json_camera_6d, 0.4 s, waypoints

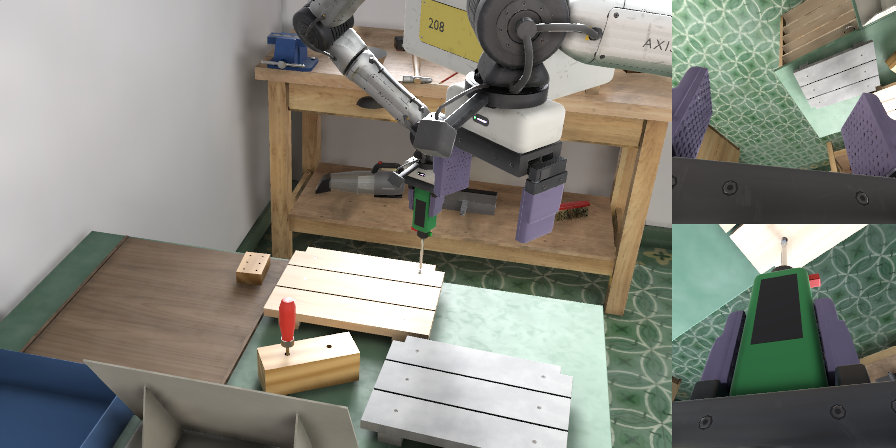R 198 -41 1822, -2 87 49, -78 -32 53, 42. L 143 -21 756, -2 87 50, -60 -41 69, 94. Base. Camera 1088, 2 -87 -50
{"right": {"position": [0.198, -0.041, 1.822], "rotation": [-0.621, 0.377, -0.687, -0.783, -0.321, 0.533], "gripper": 0.042}, "left": {"position": [0.143, -0.021, 0.756], "rotation": [-0.802, 0.285, -0.525, -0.597, -0.408, 0.691], "gripper": 0.094}, "base": [0.000, 0.000, 0.000]}

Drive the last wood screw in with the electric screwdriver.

{"right": {"position": [0.198, -0.034, 1.826], "rotation": [-0.624, 0.379, -0.684, -0.781, -0.323, 0.534], "gripper": 0.032}, "left": {"position": [0.143, -0.021, 0.756], "rotation": [-0.802, 0.285, -0.525, -0.597, -0.408, 0.691], "gripper": 0.094}, "base": [0.000, 0.000, 0.000]}
